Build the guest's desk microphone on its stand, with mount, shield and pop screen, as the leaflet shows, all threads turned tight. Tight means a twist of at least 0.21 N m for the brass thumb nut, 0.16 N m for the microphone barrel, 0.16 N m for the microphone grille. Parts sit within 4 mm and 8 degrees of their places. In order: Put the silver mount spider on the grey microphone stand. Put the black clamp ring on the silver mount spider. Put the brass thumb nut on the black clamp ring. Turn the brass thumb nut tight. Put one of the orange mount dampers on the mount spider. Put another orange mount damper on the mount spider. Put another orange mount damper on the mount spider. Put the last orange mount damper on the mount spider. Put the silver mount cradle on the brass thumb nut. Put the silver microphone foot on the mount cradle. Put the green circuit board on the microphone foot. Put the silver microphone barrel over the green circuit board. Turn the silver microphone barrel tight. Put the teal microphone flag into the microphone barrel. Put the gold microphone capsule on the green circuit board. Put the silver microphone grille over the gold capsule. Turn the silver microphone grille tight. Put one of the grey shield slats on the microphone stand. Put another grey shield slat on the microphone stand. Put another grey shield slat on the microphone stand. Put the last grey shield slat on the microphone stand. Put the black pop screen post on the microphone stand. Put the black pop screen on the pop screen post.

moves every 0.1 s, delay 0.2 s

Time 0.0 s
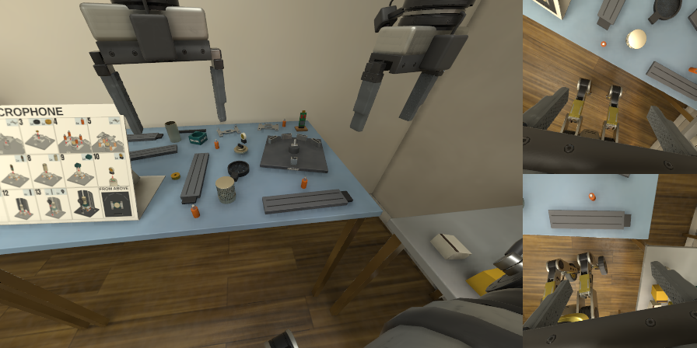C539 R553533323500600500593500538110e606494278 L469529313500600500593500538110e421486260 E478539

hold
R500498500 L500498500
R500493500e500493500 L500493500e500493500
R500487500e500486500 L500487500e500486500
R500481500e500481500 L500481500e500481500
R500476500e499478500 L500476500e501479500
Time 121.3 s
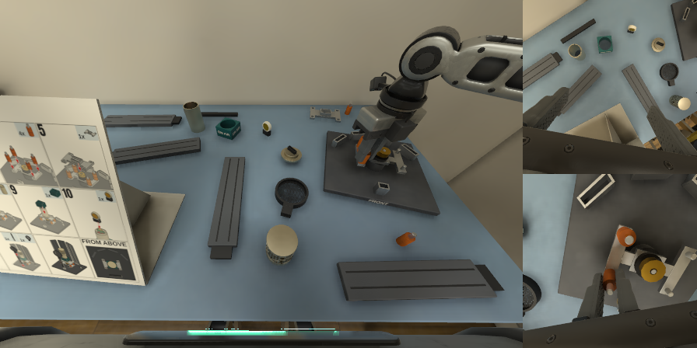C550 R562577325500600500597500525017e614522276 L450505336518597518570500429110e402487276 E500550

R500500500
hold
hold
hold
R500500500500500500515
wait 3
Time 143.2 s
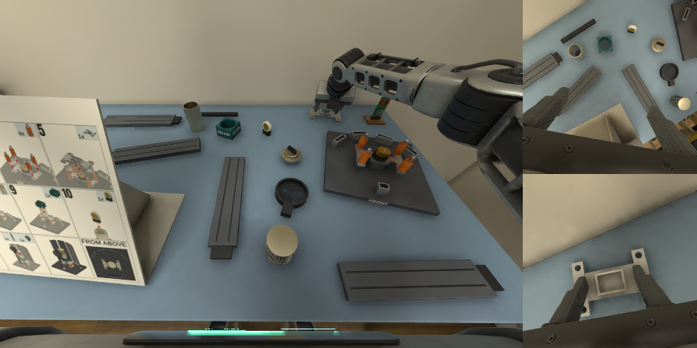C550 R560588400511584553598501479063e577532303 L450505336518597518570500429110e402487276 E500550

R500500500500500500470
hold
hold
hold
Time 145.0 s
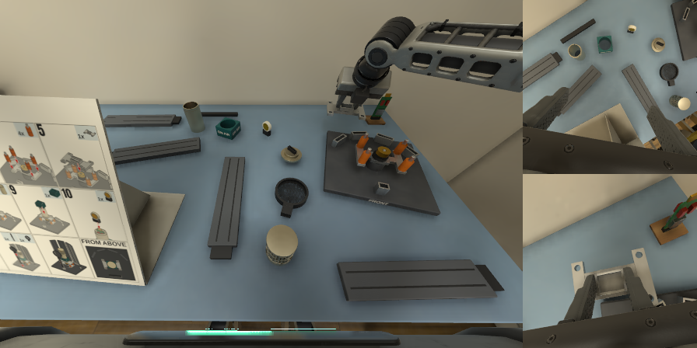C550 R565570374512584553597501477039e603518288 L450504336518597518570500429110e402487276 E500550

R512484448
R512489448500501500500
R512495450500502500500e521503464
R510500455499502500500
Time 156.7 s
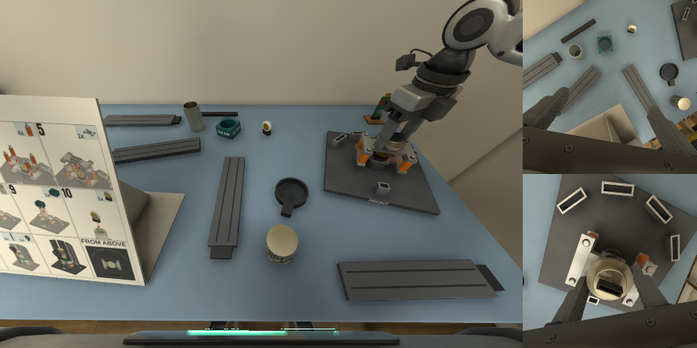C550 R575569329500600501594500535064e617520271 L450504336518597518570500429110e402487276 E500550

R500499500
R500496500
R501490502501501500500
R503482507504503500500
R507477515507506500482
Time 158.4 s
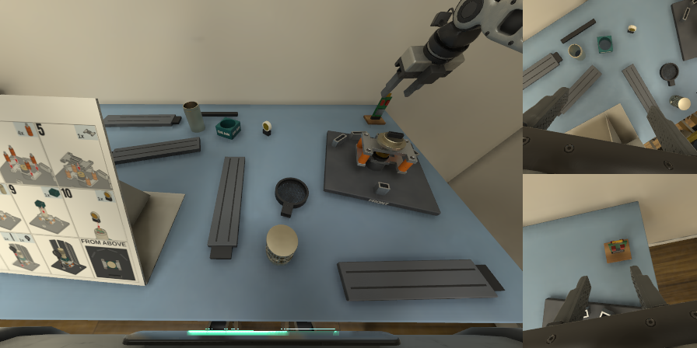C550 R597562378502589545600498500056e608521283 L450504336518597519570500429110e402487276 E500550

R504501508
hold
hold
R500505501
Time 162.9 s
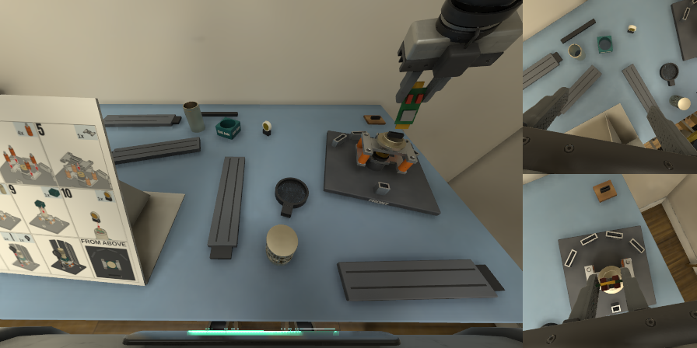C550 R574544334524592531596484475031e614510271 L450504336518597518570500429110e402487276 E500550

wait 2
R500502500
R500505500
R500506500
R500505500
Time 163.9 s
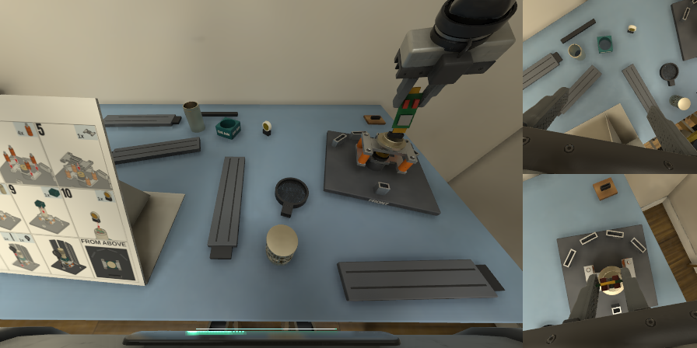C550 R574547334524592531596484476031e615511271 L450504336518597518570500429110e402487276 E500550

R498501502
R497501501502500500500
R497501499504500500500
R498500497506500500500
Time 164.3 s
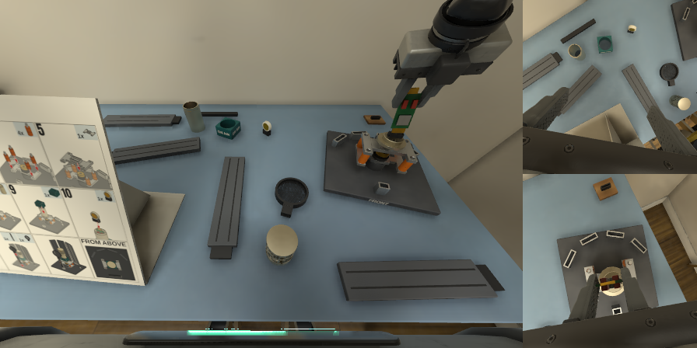C550 R574547334524592531596484476031e615511272 L450504336518597518570500429110e402487276 E500550

R499500497506500501500
R501501497506500501500
R502501496506500502500
R502501496506500503500
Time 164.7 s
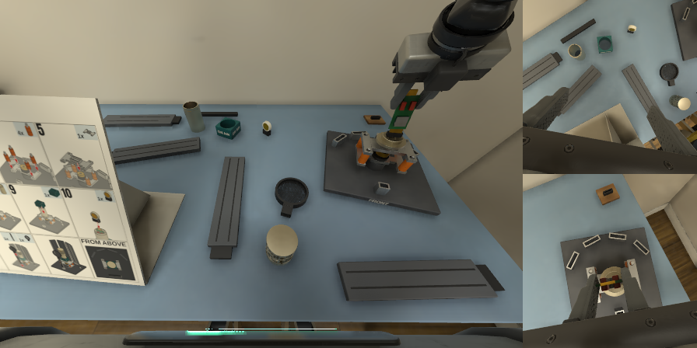C550 R573547334524589538596485474031e616512270 L450504336518597518570500429110e402487276 E500550

R502501496505500504500
R502501497505500504500
R503501497504501504500
R503501497504500505500
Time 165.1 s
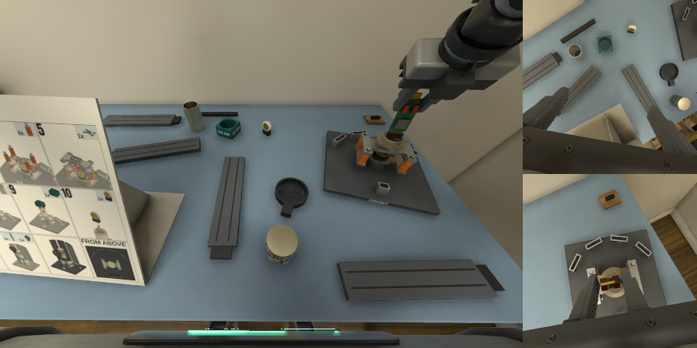C550 R574548332520587546596492473031e620514265 L450504336518597518570500429110e402487276 E500550

R502502498503500504500
R502503499501500503500
R501504500
hold
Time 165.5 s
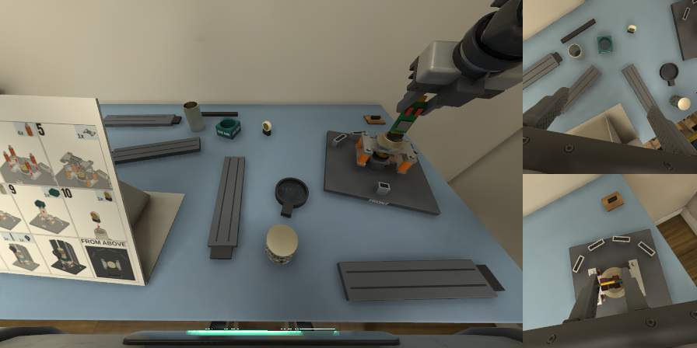C550 R575548331515585551596499473031e622517260 L450504336518597518570500429110e402487276 E500550

hold
hold
R500501500500500500515
hold
R500501500
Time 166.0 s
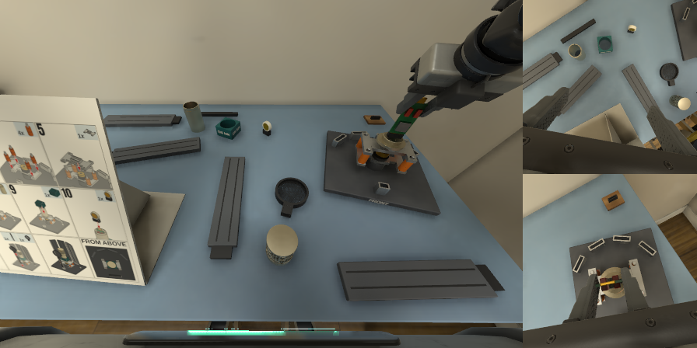C550 R575549331514585551596501473031e623518259 L450504336518597518570500429110e402487276 E500550

hold
R500498499
R500494498
R499486497
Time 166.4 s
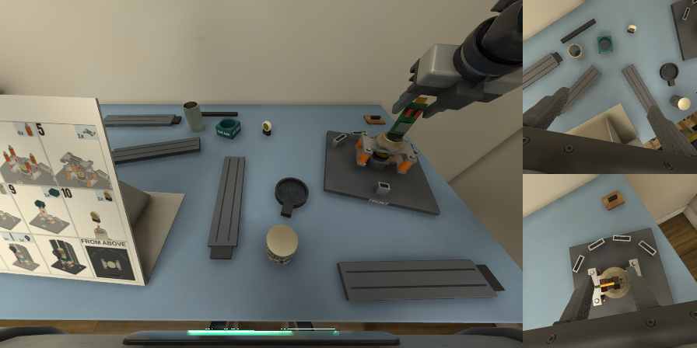C550 R575549331514585551596501473046e623518259 L450504336518597518570500429110e402487276 E500550

R498478495
R498468494
R499459495e495482502
R499453498
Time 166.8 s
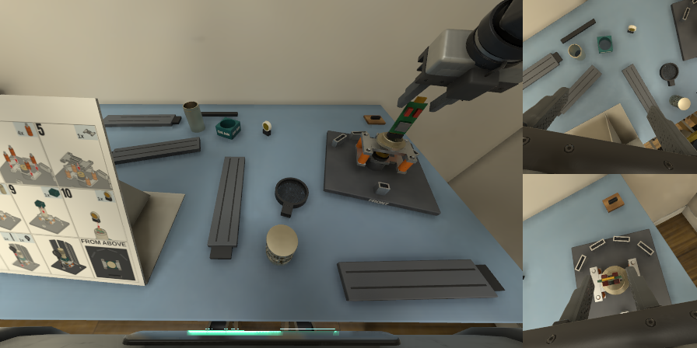C550 R575543329514585551596501473046e623516259 L450504336518597518570500429110e402487276 E500550

R500450499
R500456500
R500468500
R500481500
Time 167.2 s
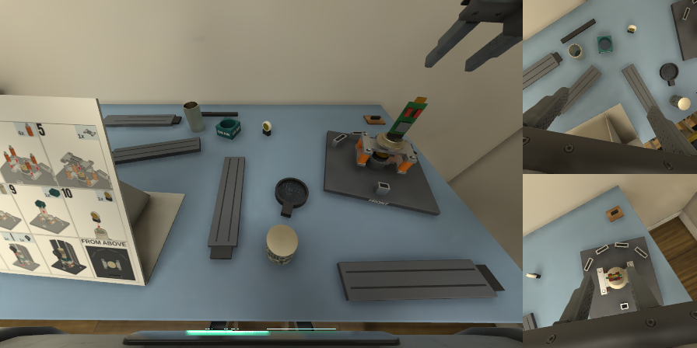C550 R575524328514585551596501473046e620508261 L450504336518597518570500429110e402487276 E500550

R500492500
hold
hold
hold
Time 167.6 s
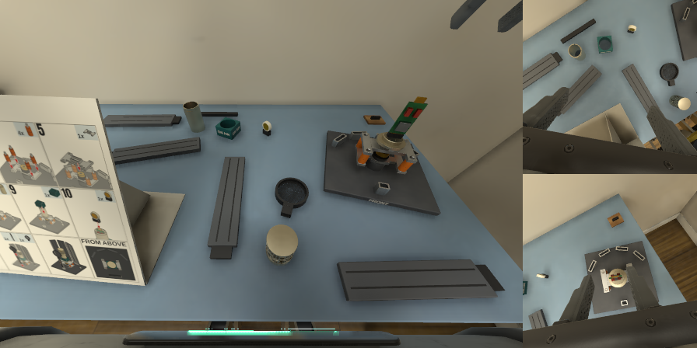C550 R574514328514585551596501473046e617504263 L450504336518597518570500429110e402487276 E500550

B495500502
B487500507
B476500512
B466499517
B457499521
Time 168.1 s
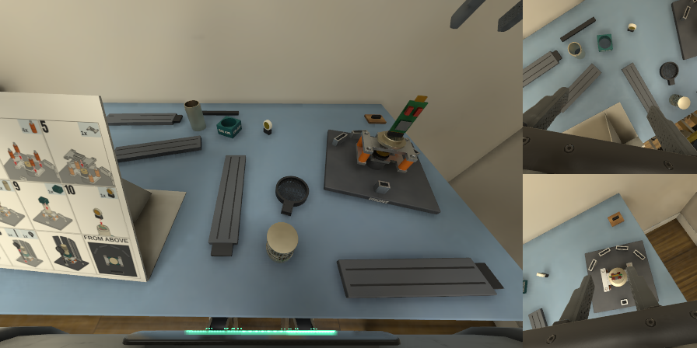C550 R574514328514585551596501473046e617504263 L450505336518597518570500429110e402487276 E500550

B449499525
R499500500 L499499499 B443499529
B438498531
B435498533
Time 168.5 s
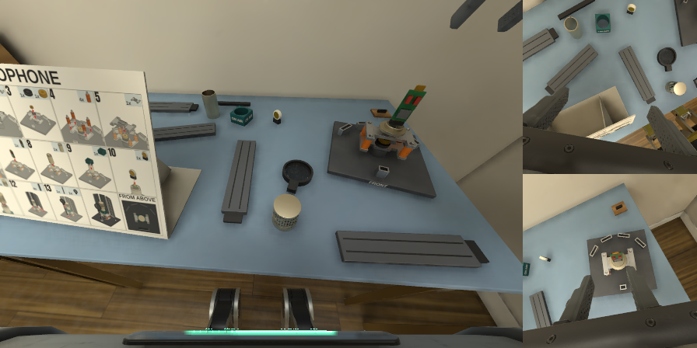C550 R574514328514585551596501473046e617504263 L450504336518597518570500429110e402487276 E500550

B433498534
B433498534
B434498533
B438498531
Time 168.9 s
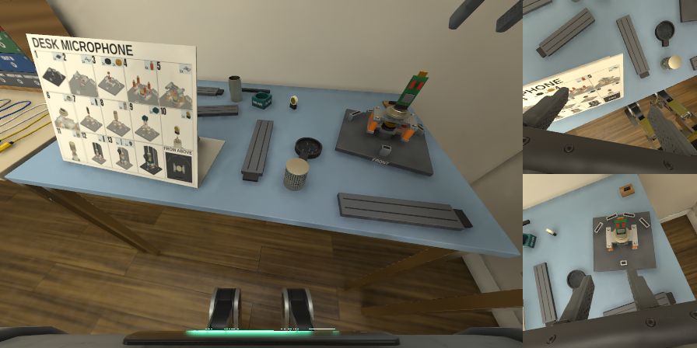C550 R574514328514585551596501473046e617504263 L450504336518597518570500429110e402487276 E500550

B443498529
B449499526
B456499522
B464499517
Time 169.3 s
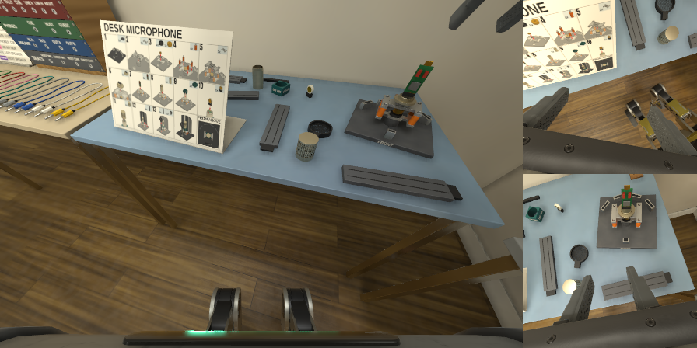C550 R574514328514585551596501473046e617504264 L450504336518597519570500429110e402487276 E500550

R501500500 L501501501 B474500513
B485500508
B496500504
R501501502 B506500508
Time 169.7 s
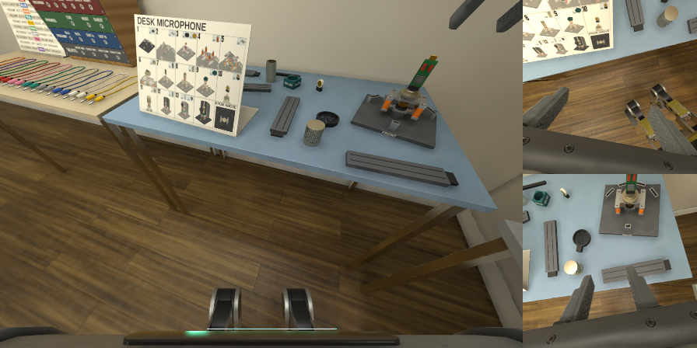C550 R574514328514585551596501473046e617504264 L450504336518597519570501429110e402487276 E500550

B517500519
R499501502 B528501533
B539502546
R498501502 B548503556
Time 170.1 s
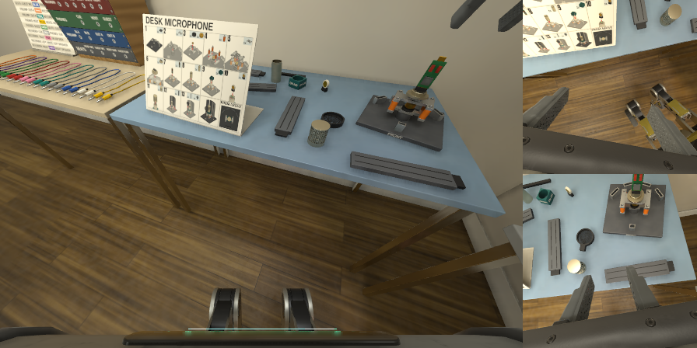C550 R575514328514585551596501473046e617504264 L450504336518597519570501429110e402487277 E500550

L498501501 B554503564
R499500501 B559504570
B562504573
B563504574
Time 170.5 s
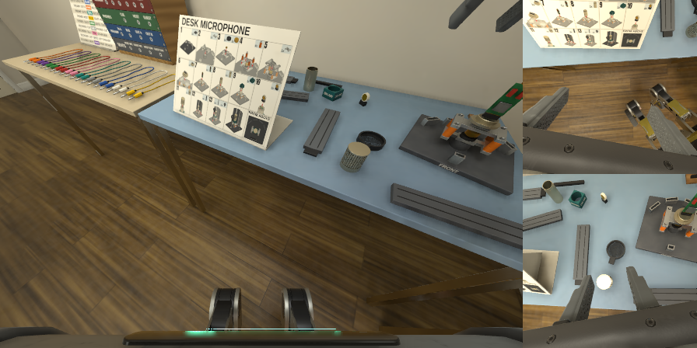C550 R574514328514585551596501473046e617504263 L450504336518597519570501429110e401487276 E500550

B561504573
B558504569
B553504563
B546503554
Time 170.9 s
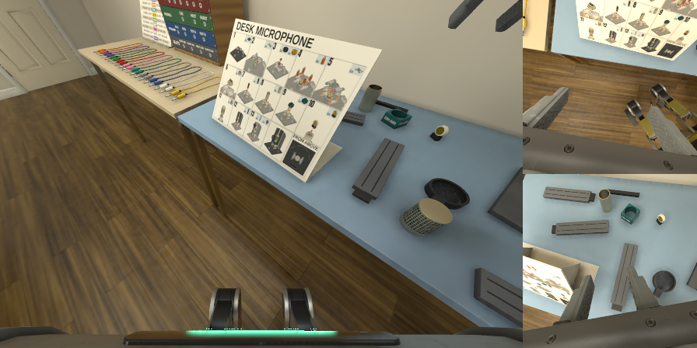C550 R574514328514585551596501473046e617504263 L450504336518597518570500429110e401487276 E500550

B537502544
L501499499 B527501532
R501499498 B516500519
B505500505
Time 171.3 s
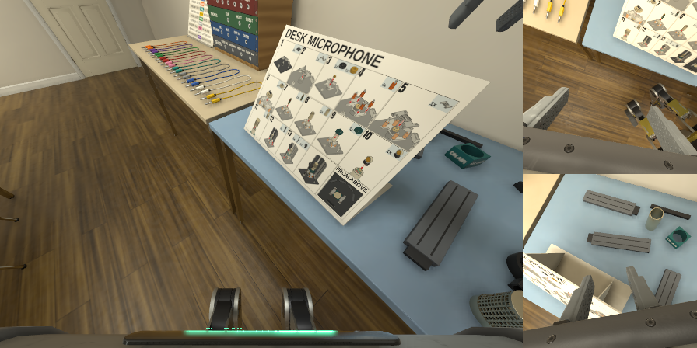C550 R574514328514585551596501473046e617504263 L450505336518597518570500429110e402487276 E500550

R502499498 L502499498 B501500494
B503499484
B507499474
R501501501 L501501502 B510500465
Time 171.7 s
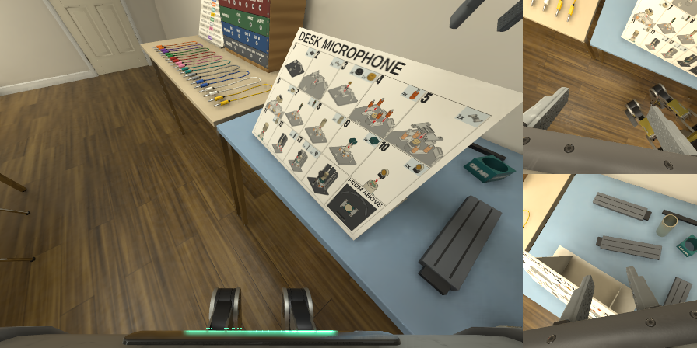C550 R574514328514585551596501473046e617504263 L450504336518597518570500429110e402487276 E500550

B513500456
R500500499 B515499448
R501501500 L501500501 B517499441
B518499435
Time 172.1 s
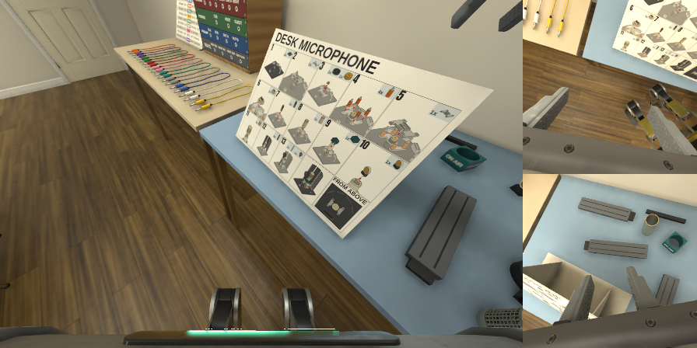C550 R575514328514585551596501473046e617504263 L451504336518597519570500429110e402487276 E500550

B519499429
B520499425
L501500500 B521499422
B522498421
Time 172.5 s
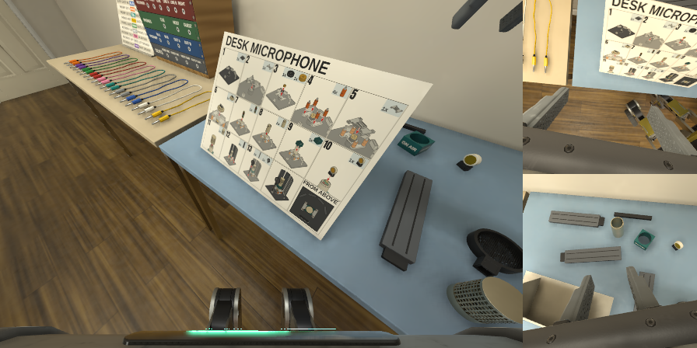C550 R575514328514585551596501473046e617504263 L451504336518597518570500429110e402487276 E500550

B522498421
R501500500 B521498421
B521499423
B520499426
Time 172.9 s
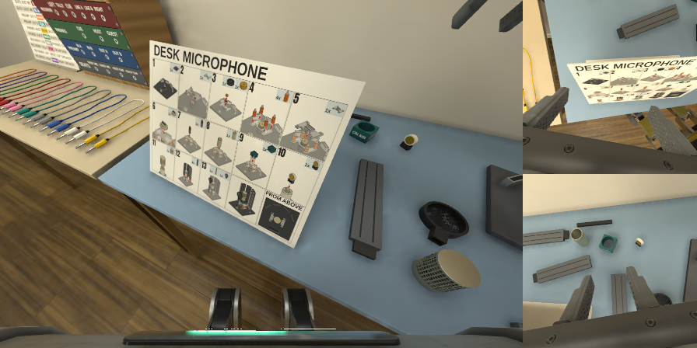C550 R575514328514585551596501473046e617504263 L451504336518597518570500429110e402487276 E500550

B519499431
B517499437
B515499443
R499500500 B513499450
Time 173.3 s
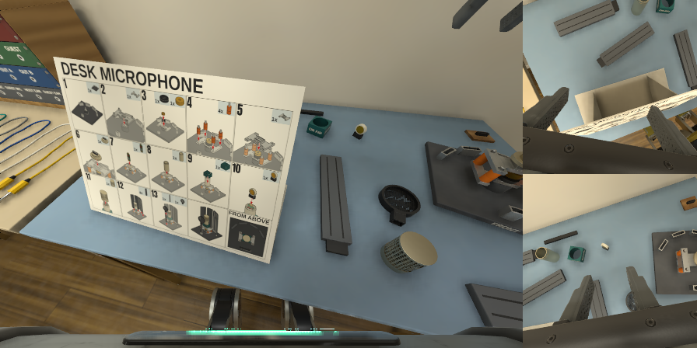C550 R575514328514585551596501473046e617504263 L451504336518597518570500429110e402487276 E500550

B511499459
L499500500 B509500468
R499500500 B506500477
B504500487
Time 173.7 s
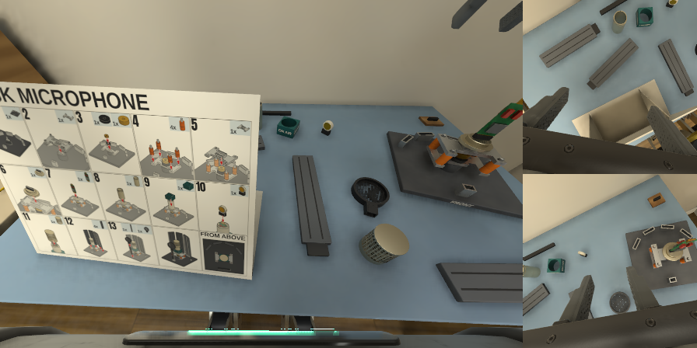C550 R575514328514585551596501473046e617504263 L451504336518597518570500429110e402487276 E500550

R499500500 L499500499
hold
hold
hold
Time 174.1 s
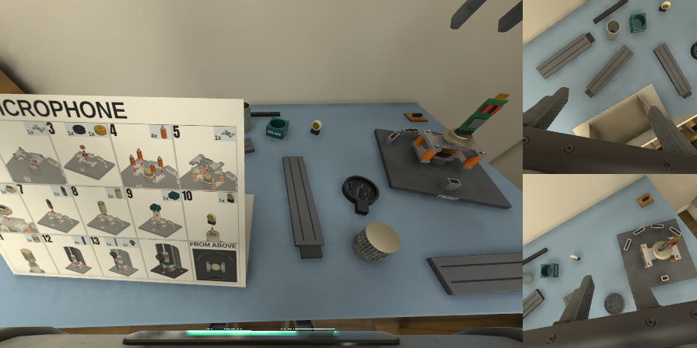C550 R575514328514585551596501473046e617504263 L450504336518597518570500429110e402487276 E500550

hold
hold
R494503503500499500500
R486508507499498500500
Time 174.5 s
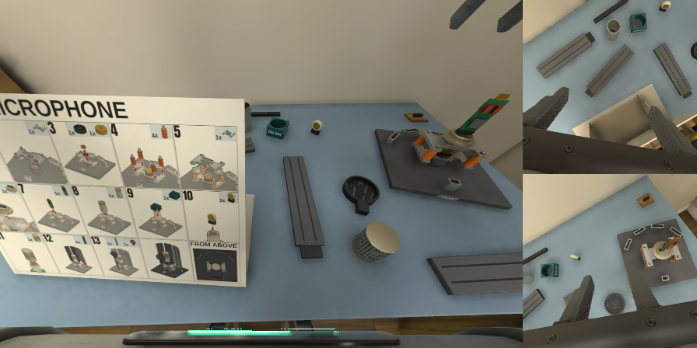C550 R574514328514585551596501473046e617504263 L450504336518597518570500429110e402487276 E500550

R475515513498496500500
R466520518497494500500
R460523521497493499500
R457524523497492499527
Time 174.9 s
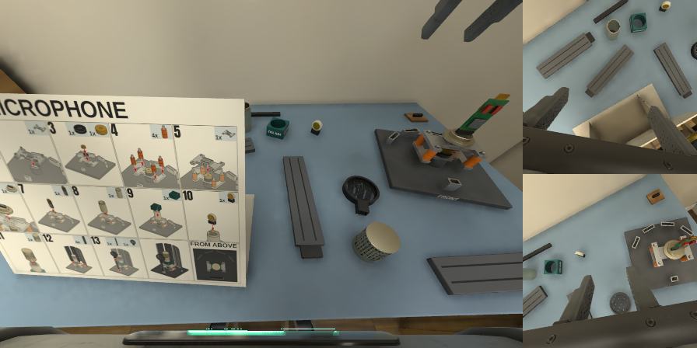C550 R567519332512586550597500477046e615504267 L450504336518597519570500429110e402487276 E500550

R457524523497492500500e475497527
R457524523497492500500e474498526
R456524522498492500500e471501527
R456525522498492500500e469504527
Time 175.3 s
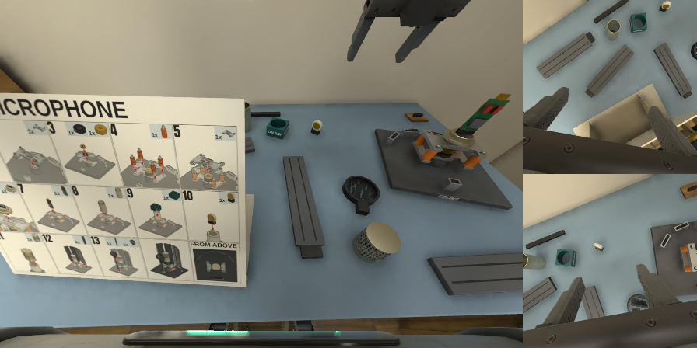C550 R548529342507588546599498488073e605502279 L450504336518597518570500429110e402487276 E500550

R457525523498492500500e468506525
R457524523498492501500
R457524523498492501500
R457524523498492500500
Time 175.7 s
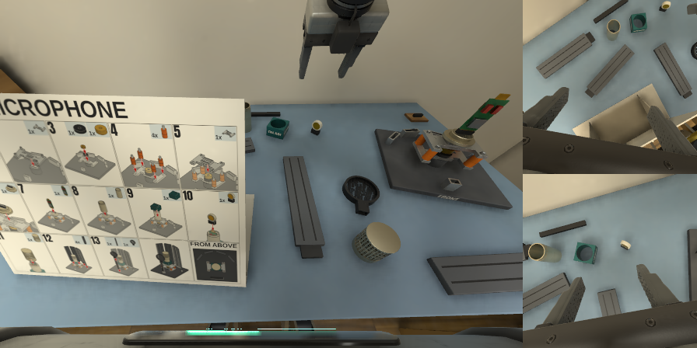C550 R529540352502590543600498500073e591504291 L450504336518597519570500429110e402487276 E500550

R456524523498492500500
R456524523499492501500
R457524523499492501500e458512512
R458523523499492501500
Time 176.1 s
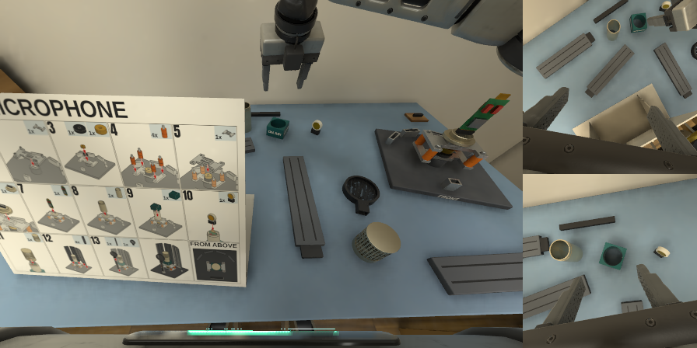C550 R510551362497592540599498512073e574509301 L450504336518597519570500429110e402487276 E500550

R459522522499492500500
R462521520499493500500
R472515515500495501500
R483509510501496501500
